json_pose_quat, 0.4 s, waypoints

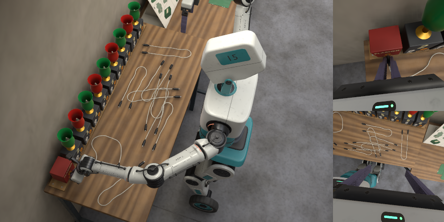R 334 -286 486, 0 0 -100, 0 -100 0, 128. L 673 487 60, 46 -2 -89, -4 -100 0, 12. Base. Camera 104 968 1804, 12 -48 -87, -96 -29 3
{"right": {"position": [0.334, -0.286, 0.486], "rotation": [0.000, -1.000, 0.000, -0.001], "gripper": 0.128}, "left": {"position": [0.673, 0.487, 0.060], "rotation": [0.006, 0.972, -0.018, 0.236], "gripper": 0.012}, "base": [0.000, 0.000, 0.000]}

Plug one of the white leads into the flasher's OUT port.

{"right": {"position": [0.335, -0.286, 0.485], "rotation": [0.000, -1.000, 0.000, 0.000]}, "left": {"position": [0.689, 0.485, 0.061], "rotation": [0.006, 0.970, -0.019, 0.240], "gripper": 0.000}}
